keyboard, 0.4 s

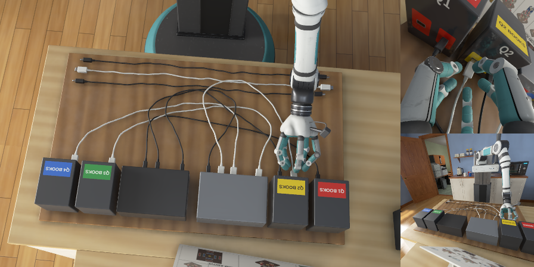R 278 1357 352, -7 50 -86, -94 27 23, 39, tips 0 -27 146, 26 -9 147, 16 22 146, -16 22 147, -26 -9 147. Base. Camera 1412, 0 95 31, 100 0 0

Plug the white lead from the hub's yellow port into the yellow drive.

> a2 f4 s10 x21 thumb 0 9 -4 index -12 4 -6 middle -7 -10 -5 ring 7 -10 -6 little 14 4 -5
